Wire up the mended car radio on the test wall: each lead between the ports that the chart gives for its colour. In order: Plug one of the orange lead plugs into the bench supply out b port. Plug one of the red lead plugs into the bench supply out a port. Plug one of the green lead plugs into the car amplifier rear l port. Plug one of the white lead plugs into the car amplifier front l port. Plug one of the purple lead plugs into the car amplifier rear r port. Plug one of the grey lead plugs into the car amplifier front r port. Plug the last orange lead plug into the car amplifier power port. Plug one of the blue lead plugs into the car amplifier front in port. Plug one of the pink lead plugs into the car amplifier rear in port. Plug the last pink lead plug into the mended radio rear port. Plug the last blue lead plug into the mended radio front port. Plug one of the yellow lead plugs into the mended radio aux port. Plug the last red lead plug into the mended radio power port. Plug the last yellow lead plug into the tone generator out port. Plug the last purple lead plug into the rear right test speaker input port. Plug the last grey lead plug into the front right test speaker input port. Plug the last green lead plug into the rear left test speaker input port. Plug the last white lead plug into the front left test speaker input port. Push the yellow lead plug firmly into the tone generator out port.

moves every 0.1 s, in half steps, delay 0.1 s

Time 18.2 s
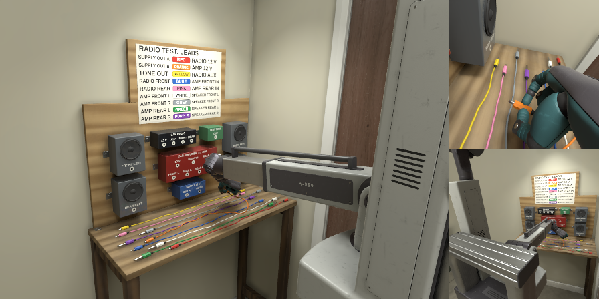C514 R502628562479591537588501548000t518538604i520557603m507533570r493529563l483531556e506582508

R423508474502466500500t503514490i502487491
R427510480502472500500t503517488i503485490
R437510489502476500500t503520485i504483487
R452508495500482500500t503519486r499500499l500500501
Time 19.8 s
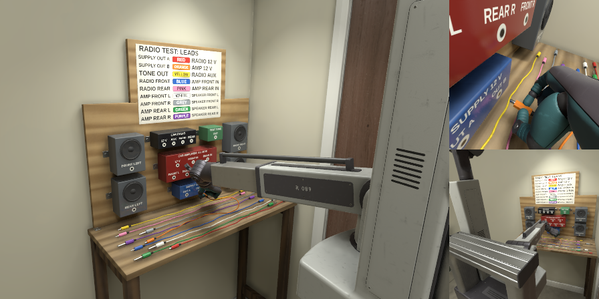C514 R482631557470590532571499570000t519538604i519557603m507533570r492529563l483531556e497585501

hold
hold
R498498506
R496496508498498498500
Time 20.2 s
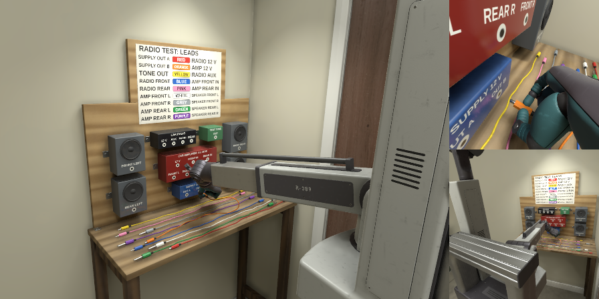C514 R481631557470590532571499570000t519538604i519557603m507533570r492529563l483531556e497585501

R493494512498496498500
R491494514500496498500
R491496514500496498500
R491498512
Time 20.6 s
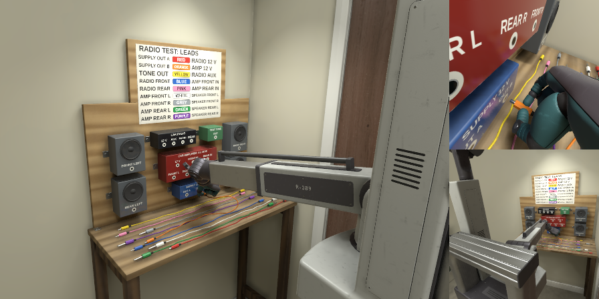C514 R479630559471591530569498572000t519538604i519557603m507533570r492529563l483531556e495584504

R494498508
R498500506
R500500504
Rt503514490i503488492
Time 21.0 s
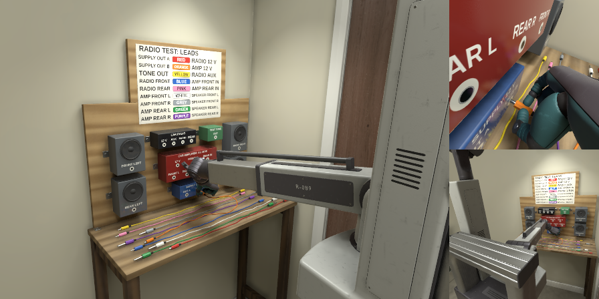C514 R478630560471591530569498573000t518538604i519557603m507533570r492529563l483531556e494584505

Rt503517488i503485490
Rt504520485i504483487
Rt504524481i505480484
R500498504t505526478i506478481
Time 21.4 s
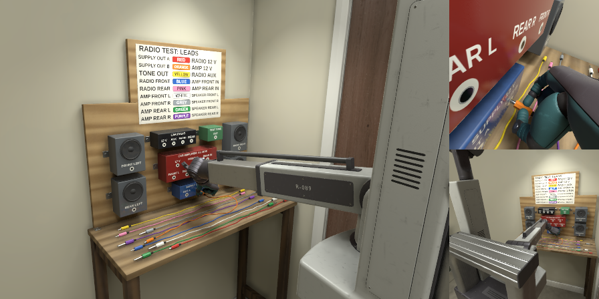C514 R478630560471591530569498573000t519538604i519556603m507533570r492529563l483531556e494584505

R498496504t505527476i506478480
R496496508
R493498510
R489498513
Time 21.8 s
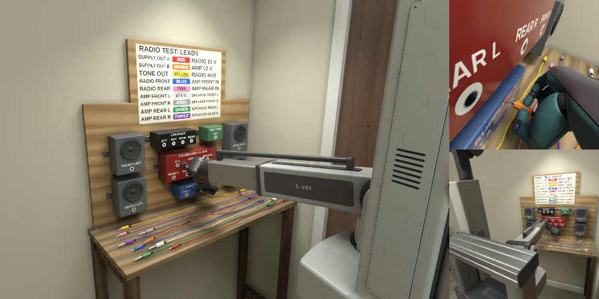C514 R478630561471591530569498572000t518538604i519556603m507533570r492529563l483531556e494583505

R487500517
R485500517
R489500515t504526476i506477478
hold
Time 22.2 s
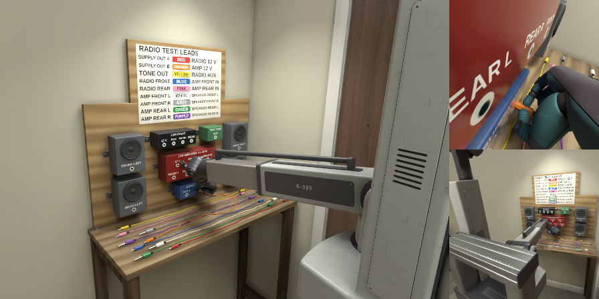C514 R477629562471591530569498572000t517538604i519556603m507533570r492529563l483531556e492583507

R491500514
hold
hold
R493500510
R498500506
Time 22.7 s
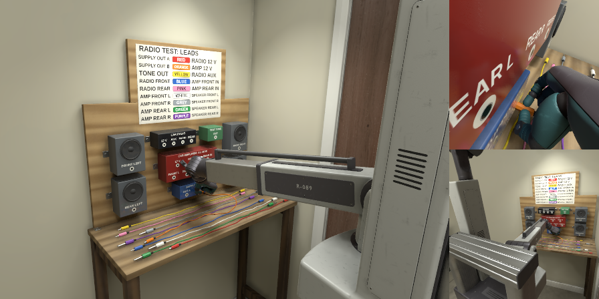C514 R477629562471591530569498572000t516538604i519557603m507533570r492529563l483531556e492583507

R500500504500500500500
R502500500t505521483i505481484l500500501
Rt501508495i501493495r500500499
Rt499500500i500501500r501500500l501500500
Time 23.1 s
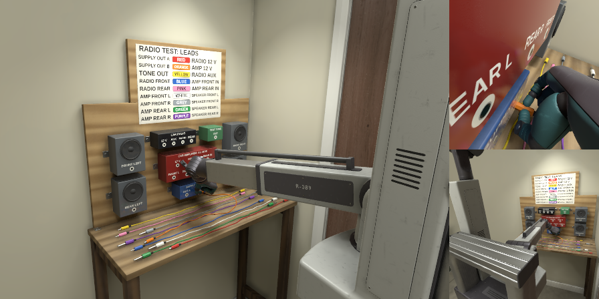C514 R477629562471591531569498572000t517538604i519556603m507533570r492529563l483531556e493583506

Rt499499500r500501500l501500500
Ri500501500r499500500
Rt500499499r499500500
Rt500496501i499502501
Rt500493500i499507502m500500504r500500503l500500502
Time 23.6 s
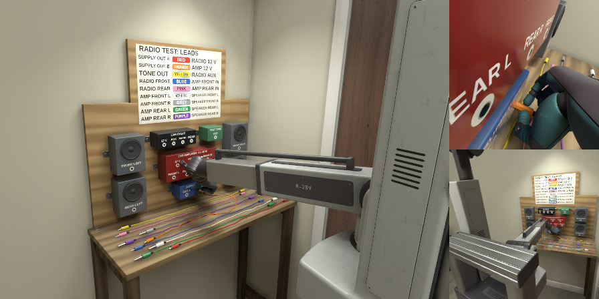C514 R477629562471591531569498572000t516536604i519559603m507533570r492529564l483531556e492583507

Rt501493500i499508502m500501506r500501507l500500508
Rt501497499i499505501m500502511r500501505l500499509
Rt501500499i499501500m500501506r500500506l499501507
R502494500i500499500m500500507r500500505l500501504
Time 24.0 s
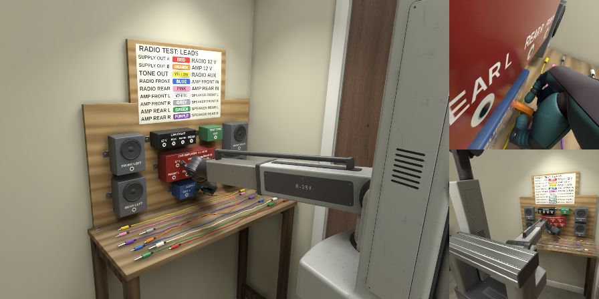C514 R477629562471591530569498572006t517530604i518566605m507534580r492530571l482530564e492583507

R504488496m499501505r499500505
R511480489500498500500l500501502
R515474477498492500500m500501503r499502503l500501505
R518470461498486500500m500501502r500502502
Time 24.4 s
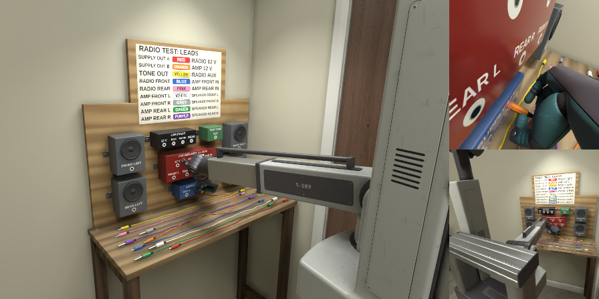C514 R478626560470591530568498573005t517530604i518565605m506535584r491530576l482532566e494581505

R517470447498478500500m500501502
R512474435498470502500
R508482428498466502500m500501501
R504490428498464502500
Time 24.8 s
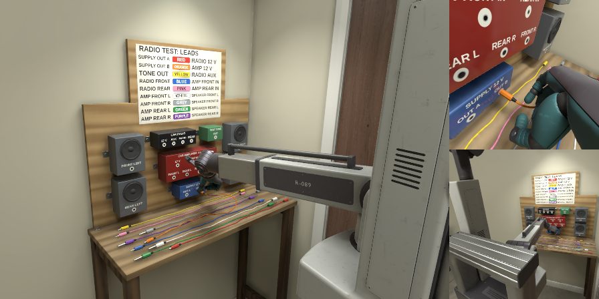C514 R481619544464591521550499586005t517530604i518565605m506536586r491532579l482532570e506574490

R498496434496464502500
R493500438496462502500
R491502441498462502500
R491502443498464502500
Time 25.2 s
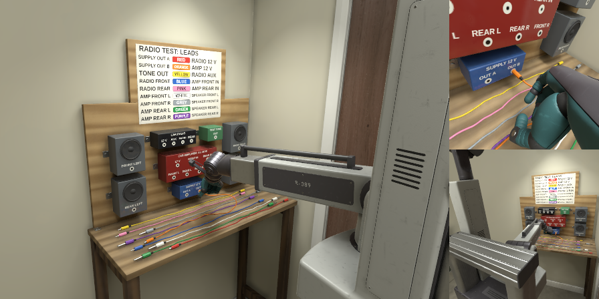C514 R480619531460591510527501596005t517530604i518565605m506536587r491532579l482532570e513573482

R489504445496462502500
R487506445496462502500
R487506447496462502500
R487508447496462502500
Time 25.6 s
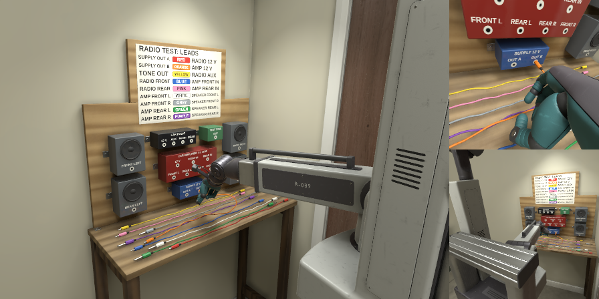C514 R477620518458591497499503600005t517530604i518565605m506536587r491532579l482532570e519573475

R487508447496464502500
R485510445496464502500
R483512445496462502500
R483514443496462502500
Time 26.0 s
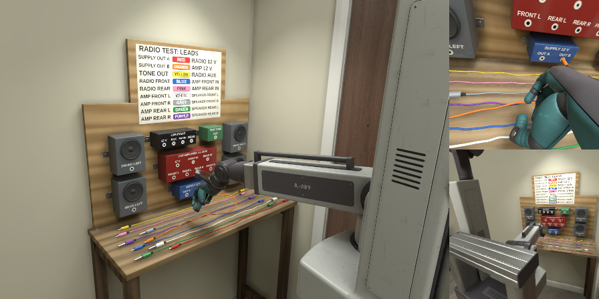C514 R473622503461590482467505594005t517530604i518565605m506536587r491532579l482532570e523575470

R481518441496462502500
R479522439496462502500
R477526437496464502500
R479530441496468502500
